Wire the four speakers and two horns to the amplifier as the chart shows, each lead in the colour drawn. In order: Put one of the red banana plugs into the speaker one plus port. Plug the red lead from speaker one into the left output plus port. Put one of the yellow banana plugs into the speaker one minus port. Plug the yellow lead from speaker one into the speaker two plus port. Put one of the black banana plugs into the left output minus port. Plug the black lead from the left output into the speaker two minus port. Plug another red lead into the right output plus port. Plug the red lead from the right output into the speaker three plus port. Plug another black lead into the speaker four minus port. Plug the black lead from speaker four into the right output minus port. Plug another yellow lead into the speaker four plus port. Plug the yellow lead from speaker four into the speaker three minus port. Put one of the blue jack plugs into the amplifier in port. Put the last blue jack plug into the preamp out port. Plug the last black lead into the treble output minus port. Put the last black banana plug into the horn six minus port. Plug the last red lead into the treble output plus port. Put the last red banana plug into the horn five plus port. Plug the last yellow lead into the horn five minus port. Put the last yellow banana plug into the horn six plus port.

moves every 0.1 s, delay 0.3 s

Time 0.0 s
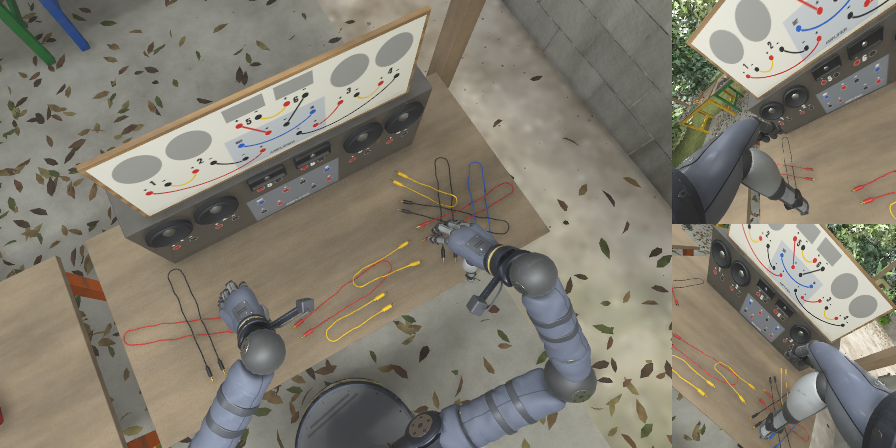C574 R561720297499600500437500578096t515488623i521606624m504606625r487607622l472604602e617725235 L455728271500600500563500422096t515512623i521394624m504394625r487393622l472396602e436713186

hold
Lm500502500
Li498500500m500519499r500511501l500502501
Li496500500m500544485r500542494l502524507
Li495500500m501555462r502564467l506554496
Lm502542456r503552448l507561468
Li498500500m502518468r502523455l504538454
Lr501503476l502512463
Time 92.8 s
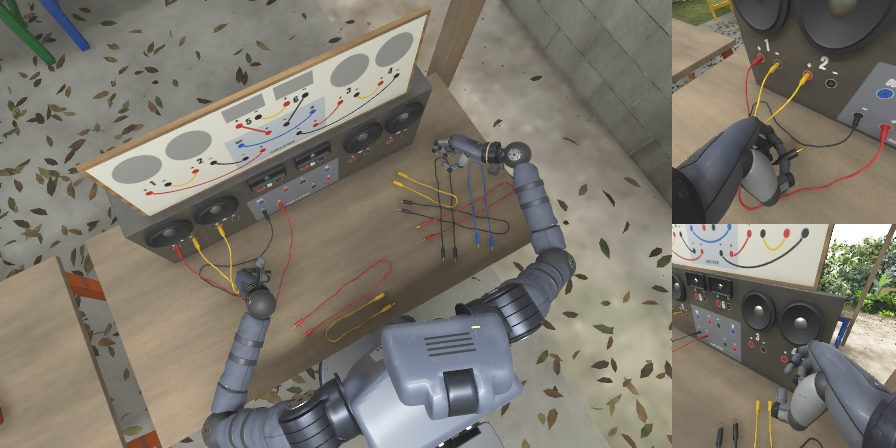C574 R576788385442581486439469573011t517529606i518565608m506543574r490540566l478540559e642769301 L439811309523585547597477495000t518464606i519444608m506455563r490456555l478458551e433780211

L489501541499474501500e524501562
L489503543499486501500e516493552
L489503536500494500500e508491537
L491502523
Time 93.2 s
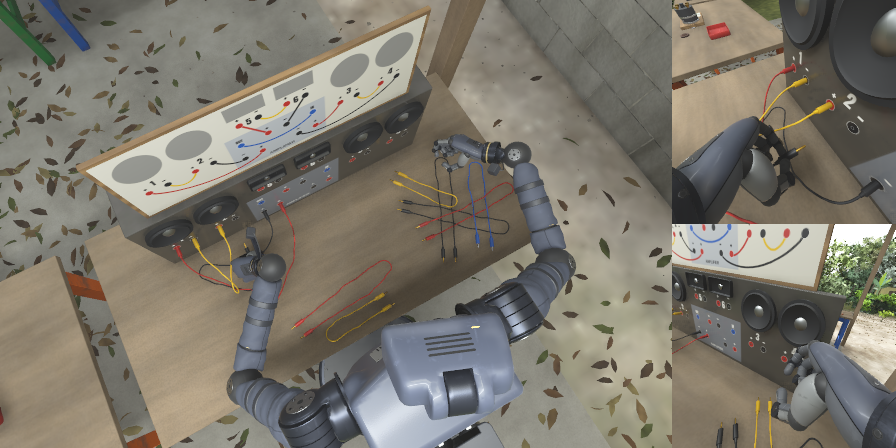C574 R576788385443581486439469573011t517529606i518565608m506543574r490540566l478540559e642769301 L431811323496587550588479543000t519464606i519444608m506455563r490456555l478458551e444785237

L494501511
Lt502479486i505522482
Lt501483490i504518486m500500499l500500499
Lt500487493i503515490m500500498r499499499
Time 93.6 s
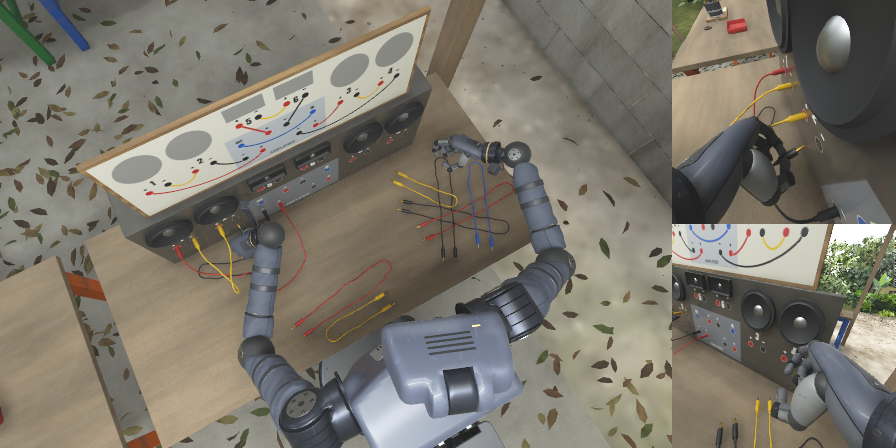C574 R575788385442581486439469573011t517529606i518565608m506543574r490540566l478540559e642769301 L427812337492587549583479551000t519464606i519444608m506455563r490456555l478458551e447782248

Lt500490495i502512492r499500499
L500500500m500500499l501500500
Lm500500501r500501500
hold
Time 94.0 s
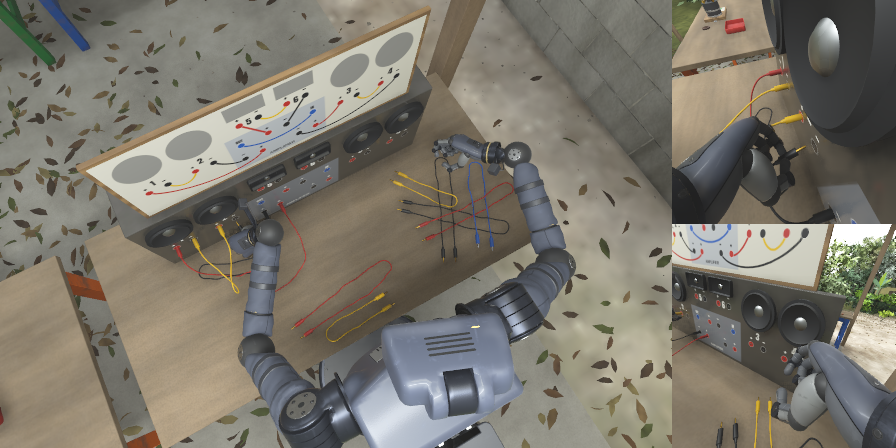C574 R576788385442581486439469573011t517529606i518565608m506543574r490540566l478540559e642769301 L427812337492587549584479551000t518464606i519444608m506455561r490456555l477458550e447782248

hold
hold
hold
hold
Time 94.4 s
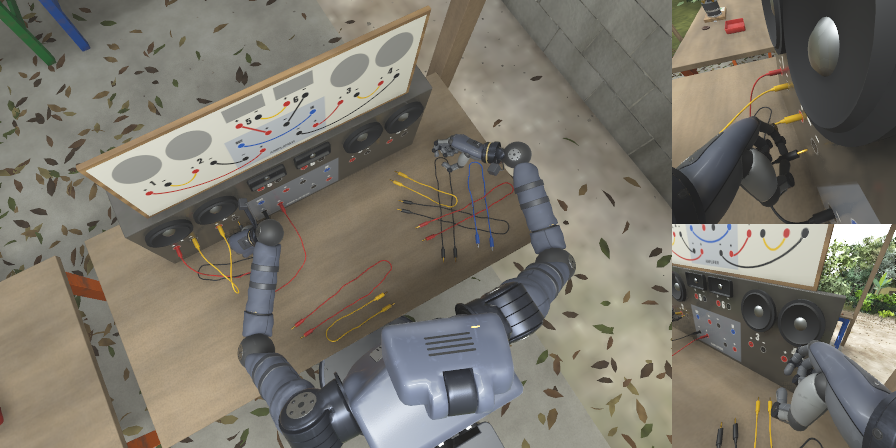C574 R576788385442581486439469573011t517529606i518565608m506543574r490540566l478540559e642769301 L427812337492587549584479551001t517465606i521444608m506455562r490457555l478458550e447782248

hold
L498499500500502500500
L496498501500504500500t503489494r500500501l500501501
L496499503
L496499505
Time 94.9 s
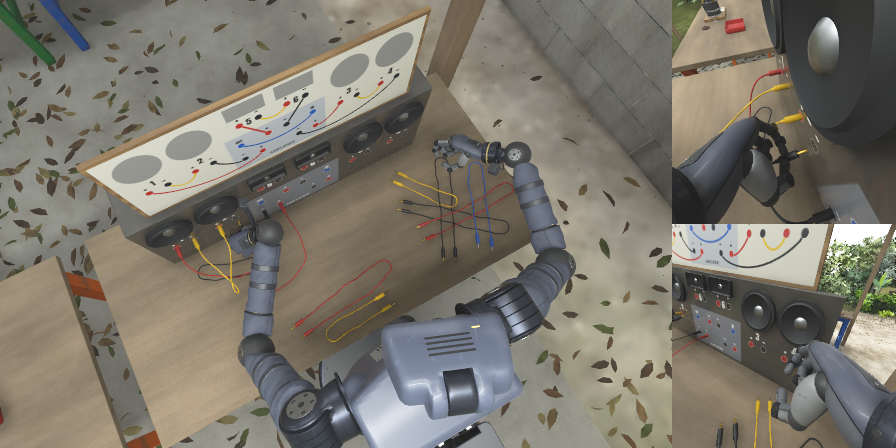C574 R576788385442581486439469573011t517529606i518565608m506543574r490540566l478540559e642769301 L427812337492587549584479550001t517465606i521444608m506454562r490457555l478458550e446782248

L497500505501500501500
L498499505
L499498504502499501500
L498497504504499502500
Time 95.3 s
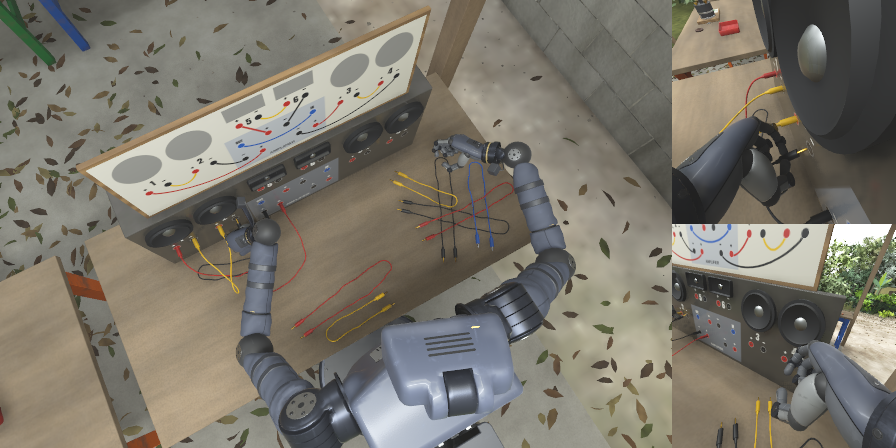C574 R576788385442581486439469573011t517529606i518565608m506543574r490540566l478540559e642769301 L425812339493586550586479547001t518465606i521444608m506454562r490457556l477459551e446781248

L499497503t502488494i500513491
Lt503485492i501515489
Lt504483490i502517487
Lt504480488i504519485
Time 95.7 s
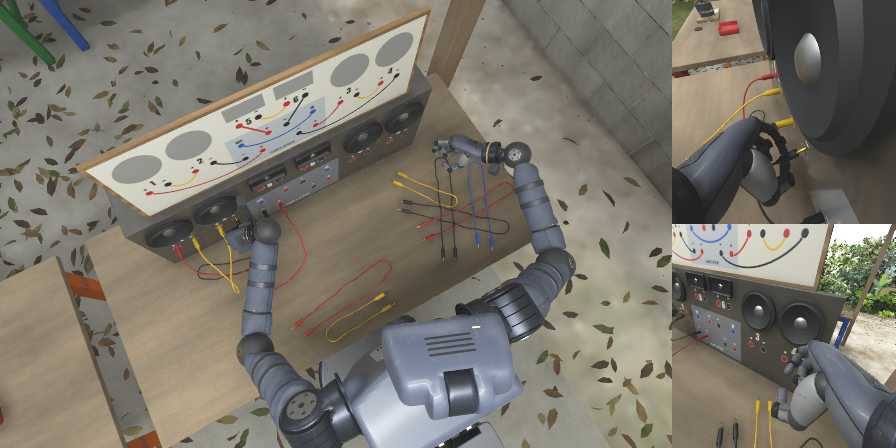C574 R576788385442581486439469573011t517529606i518565608m506543574r490540566l478540559e642769301 L424810340491584553586479547000t517465606i520444608m506454562r490457556l477459551e446781248

Lt504478486i505521483
L498501501500500500500t504477485
Lt504476484i506523481
Lt504476485
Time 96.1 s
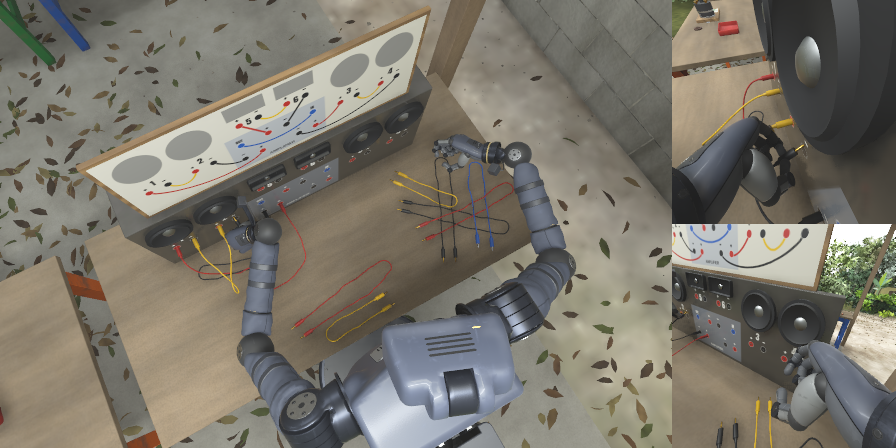C574 R576788385442581486439469573011t517529606i518565608m506543574r490540566l478540559e642769301 L425810340491584553586479547000t518465606i519444608m506454562r490457556l477459551e446781248

L499500501
hold
hold
L500501499
